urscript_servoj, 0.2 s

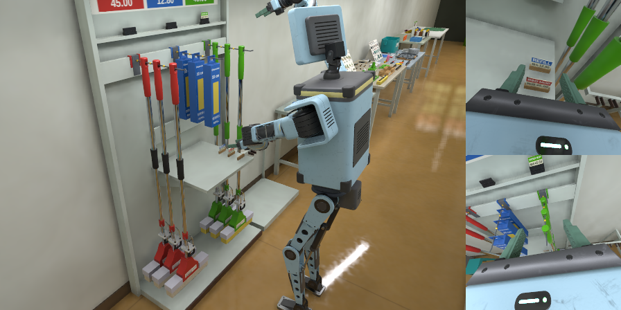R joints 143 29 -71 76 77 -95 -138, 485 -191 803, 87 5 -50, 5 -100 -1, 76. L joints 71 -7 -111 61 -3 -69 -68, 577 -73 81, 93 -1 -36, -1 -100 1, 70. Torso joints 516. Base. Camera -458 1434 961, 50 -73 -46, -82 -57 0
servoj([2.4938, 0.5129, -1.2448, 1.3266, 1.3368, -1.6651, -2.4006]) # right
rq_move(78) # right
servoj([1.2429, -0.1145, -1.9361, 1.0711, -0.0539, -1.2020, -1.1787]) # left
rq_move(92) # left
set_torso([0.516])
set_base([0.000, 0.000, 0.0000])

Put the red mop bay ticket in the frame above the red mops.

servoj([1.2431, -0.1152, -1.9352, 1.0691, -0.0530, -1.1991, -1.1794]) # left
set_base([0.000, 0.000, -0.0001])
